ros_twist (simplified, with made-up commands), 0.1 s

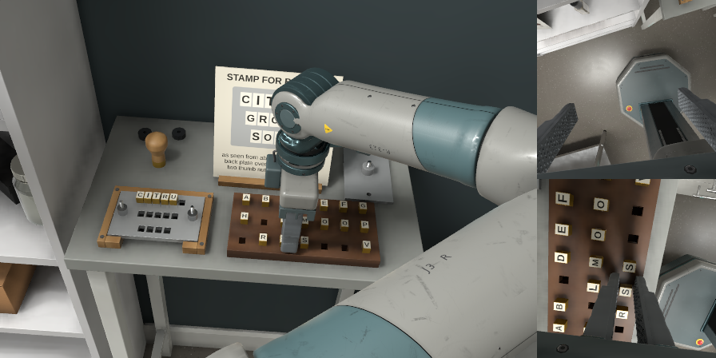R 541 -301 936, 0 0 -100, -99 -14 0, 19. L 331 161 1233, 0 0 -100, 0 -100 0, 128. Camera 6 -332 1611, 69 9 -72, 19 -98 6

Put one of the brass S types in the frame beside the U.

right_twist: {linear: {x: 0.000, y: 0.000, z: 0.000}, angular: {x: 0.00, y: 0.00, z: 0.00}}
right_gripper: {position: 0.019}
left_twist: {linear: {x: 0.000, y: 0.000, z: 0.000}, angular: {x: 0.00, y: 0.00, z: 0.00}}
left_gripper: {position: 0.128}
